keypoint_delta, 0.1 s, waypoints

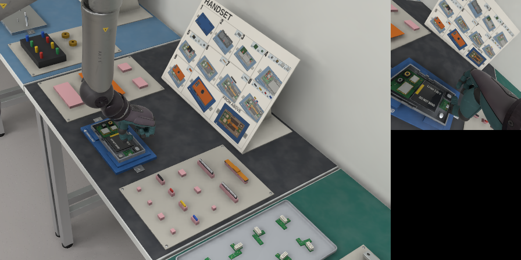R -88 923 1043, 0 100 0, 81 0 59, 11, tips 17 29 106, 17 66 108, 7 43 74, -10 40 66, -21 39 59. Base. Camera 979, 5 64 76, 100 -7 0

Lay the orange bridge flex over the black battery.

R536492492497501498504501503t500499500i500500500m500500500r500500498l500500500 B500500500
